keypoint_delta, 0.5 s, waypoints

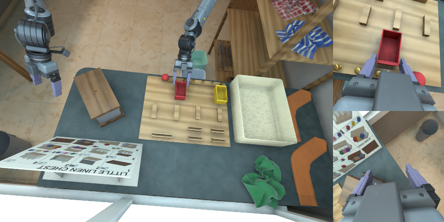R -439 576 326, -23 88 -42, -87 0 49, 94. L 132 751 483, -5 77 -64, -100 0 7, 66. Base. Camera 796, 6 92 38, 100 -7 0

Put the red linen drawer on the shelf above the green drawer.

R500500500 L501500501508499498489499498 B500500500
